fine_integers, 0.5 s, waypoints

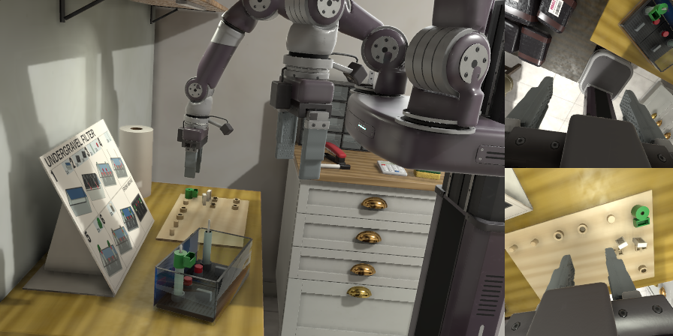R 502 -289 125, 3 0 -100, -15 -99 -1, 45. L 302 301 334, -1 -1 -100, 25 -97 0, 94. Base. Camera 398 1010 519, -4 -96 -28, -100 2 9
50234,-28902,12515,-31260,2387,-393,4460,30239,30090,33364,31111,4019,-121,9400,0,0,0

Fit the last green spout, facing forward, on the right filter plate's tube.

51052,-39003,7676,-31375,1856,-168,4460,30242,30051,33368,31111,4020,-138,9400,18,11,1
